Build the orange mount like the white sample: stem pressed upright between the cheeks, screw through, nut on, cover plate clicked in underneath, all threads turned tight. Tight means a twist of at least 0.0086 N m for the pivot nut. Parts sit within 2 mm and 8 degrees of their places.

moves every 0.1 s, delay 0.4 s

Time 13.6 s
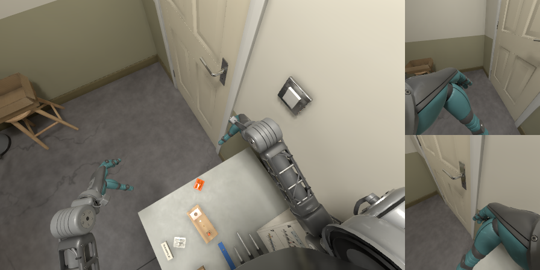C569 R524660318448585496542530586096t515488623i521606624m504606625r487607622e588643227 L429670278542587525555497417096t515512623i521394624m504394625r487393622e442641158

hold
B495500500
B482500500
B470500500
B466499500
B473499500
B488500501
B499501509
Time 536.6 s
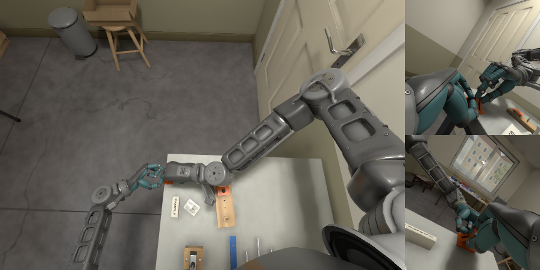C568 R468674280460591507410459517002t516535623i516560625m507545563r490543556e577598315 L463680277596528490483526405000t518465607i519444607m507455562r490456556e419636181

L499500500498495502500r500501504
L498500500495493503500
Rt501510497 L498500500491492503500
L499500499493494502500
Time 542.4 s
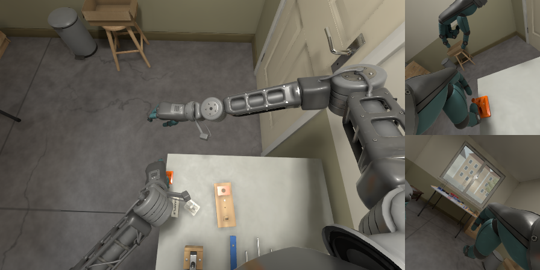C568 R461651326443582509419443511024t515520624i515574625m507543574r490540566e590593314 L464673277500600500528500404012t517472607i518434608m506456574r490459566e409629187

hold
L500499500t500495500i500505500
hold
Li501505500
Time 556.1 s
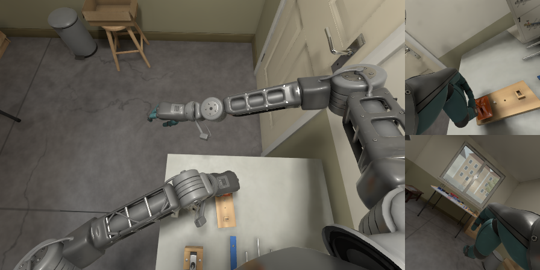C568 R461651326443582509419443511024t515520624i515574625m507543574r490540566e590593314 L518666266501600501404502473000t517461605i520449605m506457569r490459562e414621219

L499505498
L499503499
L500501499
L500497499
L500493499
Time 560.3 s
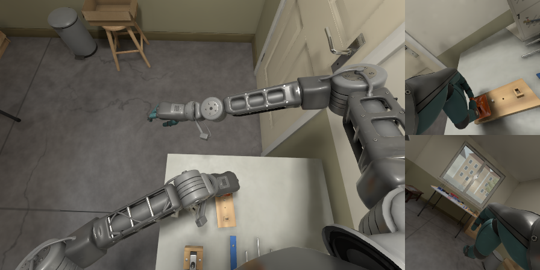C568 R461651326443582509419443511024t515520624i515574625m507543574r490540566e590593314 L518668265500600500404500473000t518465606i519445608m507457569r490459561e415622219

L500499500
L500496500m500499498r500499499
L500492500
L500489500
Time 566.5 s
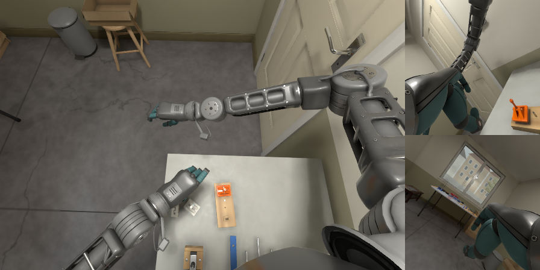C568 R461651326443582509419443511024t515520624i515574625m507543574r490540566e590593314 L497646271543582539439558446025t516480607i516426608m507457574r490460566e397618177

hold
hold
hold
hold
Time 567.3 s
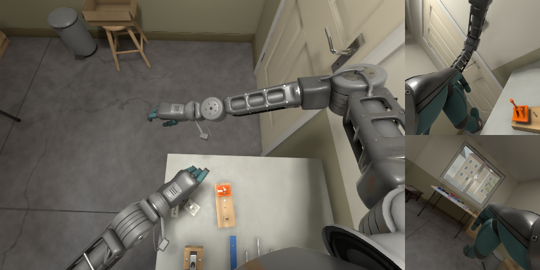C568 R461651326443582509419443511024t515520624i515574625m507543574r490540566e590593314 L497646271543582539439558446025t516480607i516426608m507457574r490460566e397618177

hold
hold
hold
hold
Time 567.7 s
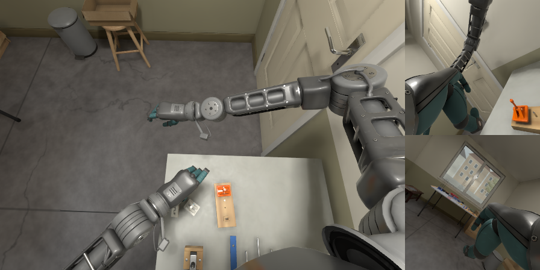C568 R461651326443582509419443511024t515520624i515574625m507543574r490540566e590593314 L497646271543582539439558446025t516480607i516426608m507457574r490460566e397618177

done
